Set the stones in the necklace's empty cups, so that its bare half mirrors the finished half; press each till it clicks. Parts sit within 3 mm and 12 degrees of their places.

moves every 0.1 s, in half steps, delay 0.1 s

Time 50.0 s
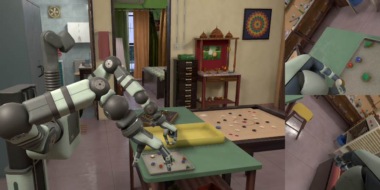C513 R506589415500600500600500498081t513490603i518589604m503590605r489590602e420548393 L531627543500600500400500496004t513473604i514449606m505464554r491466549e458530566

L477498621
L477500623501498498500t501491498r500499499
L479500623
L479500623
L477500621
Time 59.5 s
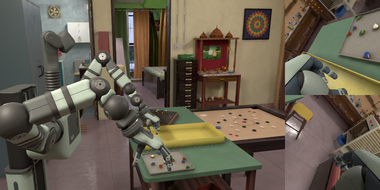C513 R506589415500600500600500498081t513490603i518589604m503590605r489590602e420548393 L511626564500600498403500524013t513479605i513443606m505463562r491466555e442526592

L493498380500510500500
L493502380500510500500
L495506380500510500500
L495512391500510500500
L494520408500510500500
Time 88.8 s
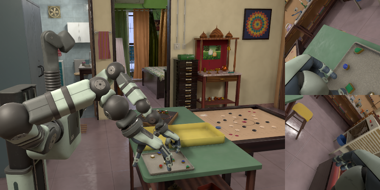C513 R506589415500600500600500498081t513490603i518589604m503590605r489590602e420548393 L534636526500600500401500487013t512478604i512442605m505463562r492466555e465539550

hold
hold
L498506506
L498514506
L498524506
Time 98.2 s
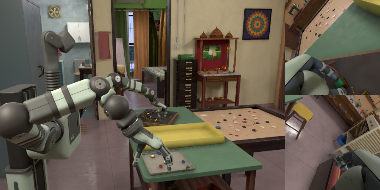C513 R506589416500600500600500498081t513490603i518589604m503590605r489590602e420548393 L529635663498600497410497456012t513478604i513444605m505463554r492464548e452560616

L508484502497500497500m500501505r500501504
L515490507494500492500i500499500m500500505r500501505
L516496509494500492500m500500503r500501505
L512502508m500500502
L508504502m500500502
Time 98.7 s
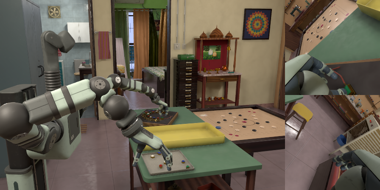C513 R506589416500600500600500498081t513490603i518589604m503590605r489590602e420548393 L533633665503600493410500456013t513479604i513443605m506463559r492466554e454564617

L502506501r500500501
L499506497m500500502r500500501
L496510499
L496516499
L496522499
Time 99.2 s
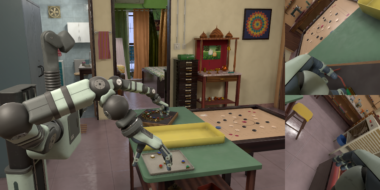C513 R506589415500600500600500498081t513490603i518589604m503590605r489590602e420548393 L534634665503600493410500456012t512478604i513443605m506464562r492466555e454566617

L498524499t500501501
L497524501t501501501
hold
Lt502501501
hold
L497510497
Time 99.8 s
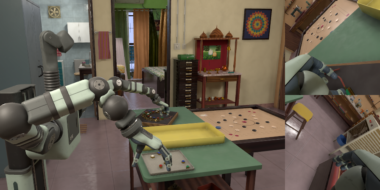C513 R506589415500600500600500498081t513490603i518589604m503590605r489590602e421548393 L534634665503600494410500456012t511478604i513443605m506464562r492466555e455567617

L495486490500502500500t503501502
L495468471500506500500
L492460447503510499500t501501500
L487468418503514499500t499499499
L486480394502516501500e474436483
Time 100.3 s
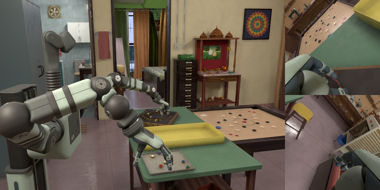C513 R506589416500600500600500498081t513490603i518589604m503590605r489590602e420548393 L533629657502600494408500461013t514479605i513443605m506464562r492466555e450554615

L488488382500516500500
L488496376500518500500
L486500375502518501500
L486498375502518501500
L485498377499520502500
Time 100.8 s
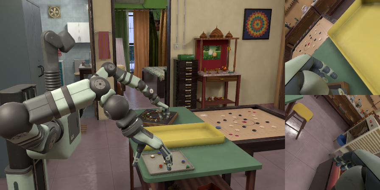C513 R506589416500600500600500498081t513490603i518589604m503590605r489590602e420548393 L530627625502600496403500477012t513478605i513443605m506464562r492466555e445540608

L485500377499520502500
L487500378500518500500
L487498378500518500500
L487498378500518500500
L485498377500518500500
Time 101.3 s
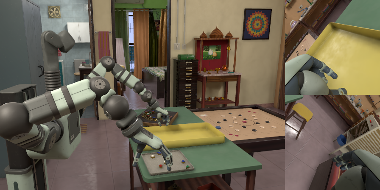C513 R506589415500600500600500498081t513490603i518589604m503590605r489590602e420548393 L527627596500600496400500492012t513478605i513443605m506464562r492466555e447534599

L485500379500518500500
L485498379502518501500
L485498377502518501500
L487500378500518500500e520494444
L487500378500518500500
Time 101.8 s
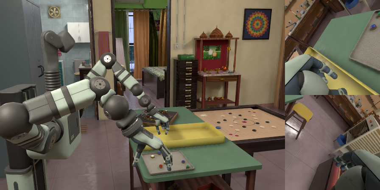C513 R506589415500600500600500498081t513490603i518589604m503590605r489590602e420548393 L523627559500600498401500511012t513478605i513443605m506464562r492466555e452528581

L487498380500518500500
L485500379500520500500
L484506381500520500500
L485512390501518498500
L489520406501518498500
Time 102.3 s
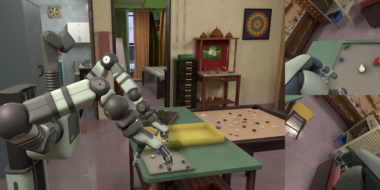C513 R506589415500600500600500498081t513490603i518589604m503590605r489590602e420548393 L520628527499600499404500528012t513478605i513443605m506464562r492466555e456529562

L491526432500516500500
L493532458500514500500
L497528478501510498500
L498518493501506498500
L498508499
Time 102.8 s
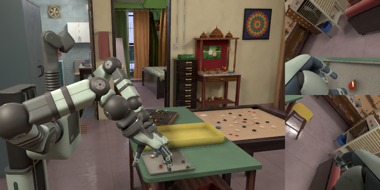C513 R506589415500600500600500498081t513490603i518589604m503590605r489590602e420548393 L518635513500600500408500540012t513478605i513443605m506464562r492466555e461533555

hold
hold
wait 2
L499500504
L498500506
hold
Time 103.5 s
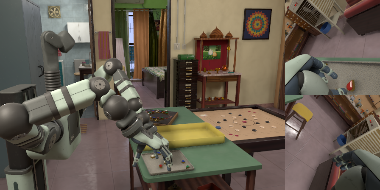C513 R506589415500600500600500498081t513490603i518589604m503590605r489590602e420548393 L518636513500600500408500540012t513478605i513443605m506464562r492466555e461534555

hold
hold
L497508501500502500500
L497516501
L499524502500502500500
L499526502
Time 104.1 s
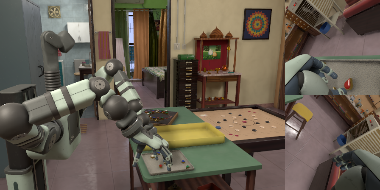C513 R506589415500600500600500498081t513490603i518589604m503590605r489590602e420548393 L518639513500600500409500541012t513478605i513443605m506464562r492466555e463536555

L497524501
L497520501
L499516502
L499510502
L499504502
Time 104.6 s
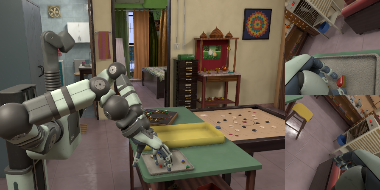C513 R506589415500600500600500498081t513490603i518589604m503590605r489590602e420548393 L518644513500600500409500542012t513478605i513443605m506464562r492466555e466539554

L497502501
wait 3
Lt500497500i500502500
Lt500495500i500504500
L499500502
Lt500495500i500504500
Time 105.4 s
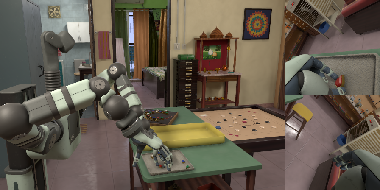C513 R506589415500600500600500498081t513490603i518589604m503590605r489590602e420548393 L518645513500600500409500542007t513475605i513446605m506464562r492466555e466539553

Lt500496500i500504500
Lt500495500i500504500
Lt500497499i500502499
Lt501493498i501506498m500500499r500500498
Lt500492497i501508497m500500497
Lt500491497i501509497r500500497
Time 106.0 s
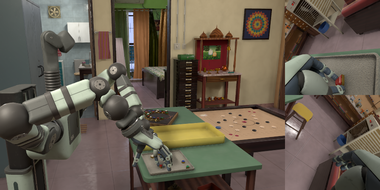C513 R506589415500600500600500498081t513490603i518589604m503590605r489590602e420548393 L518645513500600500409500542004t513472605i513447605m506464561r492466555e466539553

L497494501m500500497
L497488503498498499500m500500497r500500498
L496474507498494499500t501492498i501508498r500500498
L496456511500488500500
L495442530500484500500m500500497r500500498
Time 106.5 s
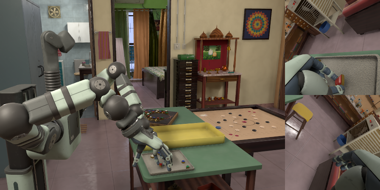C513 R506589415500600500600500498081t513490603i518589604m503590605r489590602e420548393 L518643513500600500408500540004t513472604i513448605m506464557r492466552e465538554

L490434556500480500500
L487442584500478500500r500500498
L486458607500478500500
L484478621499478502500m500499499r500499498
L482492625499478502500
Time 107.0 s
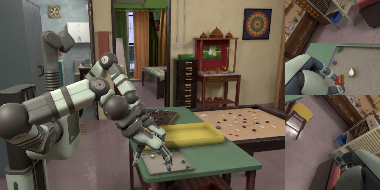C513 R506589415500600500600500498081t513490603i518589604m503590605r489590602e420548393 L516628534500600500402500520004t513472604i513448605m506464554r492466549e452526568

L482498625500478500500
L482498625501478498500
L482500625500478500500m500499499r500499499
L482500625502476501500e468508574
L482500627502476501500e464510570
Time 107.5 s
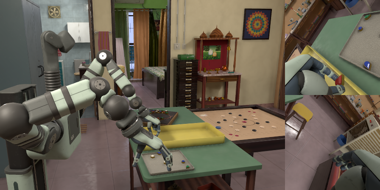C513 R506589415500600500600500498081t513490603i518589604m503590605r489590602e420548393 L511627567500600499400500500004t513472604i513448605m506462553r492465547e443525589

L482500627500478500500
L482500625500478500500
L482500625500478500500
L482498625502478501500
L482500625502478501500e474512529
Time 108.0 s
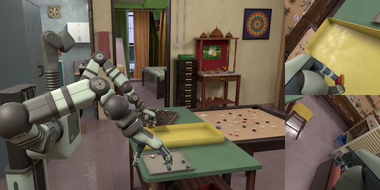C513 R506589415500600500600500498081t513490603i518589604m503590605r489590602e420548393 L507627600500600499402499479005t513472604i513448605m506462553r492464547e432529604

L481500624500476500500e496500501
L481498622500476500500e519492479
L483498623503478499500e536496474
L483498623503478499500e546508481
L481498624502478501500e540520500
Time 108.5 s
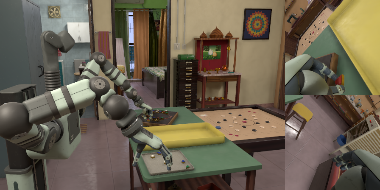C513 R506589415500600500600500498081t513490603i518589604m503590605r489590602e421548393 L502628633500600500409500459005t513472604i513448605m506462553r492464547e437529601

L481498624500478500500e521530526
L481500624500478500500e505540544
L481502624500478500500
L482504614500478500500
L485506598501478498500
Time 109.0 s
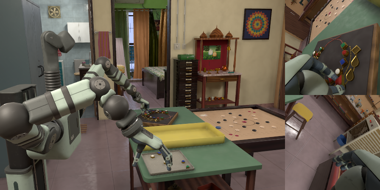C513 R506589416500600500600500498081t513490603i518589604m503590605r489590602e420548393 L498628667499600499419499441005t513472604i513448605m506462553r492464547e439539612

L487508578503478499500
L490510558502482501500
L493510535502488501500
L496508518500492500500
L498504506
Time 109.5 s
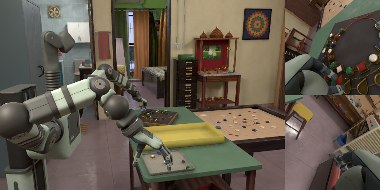C513 R506589416500600500600500498081t513490603i518589604m503590605r489590602e420548393 L496631684499600500430499429005t513472604i513448605m506462553r492464547e440548617

hold
hold
L499498497
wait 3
L497498495
hold
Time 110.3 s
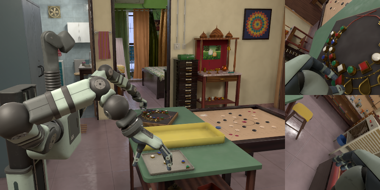C513 R506589416500600500600500498081t513490603i518589604m503590605r489590602e420548393 L496631684499600499430499428005t513472604i513448605m506462553r492464547e440548617

L499496497
hold
hold
L496502499501500498500
L494508498
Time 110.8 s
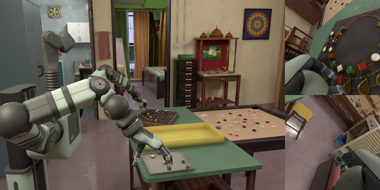C513 R506589416500600500600500498081t513490603i518589604m503590605r489590602e421548393 L496631683500600500430499428005t513472604i513448605m506462553r492464547e440548617

L492512499
L492516499
L494514498
L498510499
L498506499
